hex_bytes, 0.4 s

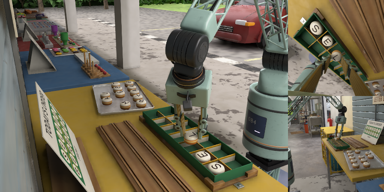R 157 443 818, 14 91 40, -94 0 34, 47. Camera 532, 0 36 93, 100 1 0

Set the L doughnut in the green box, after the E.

895804931800800800BB8
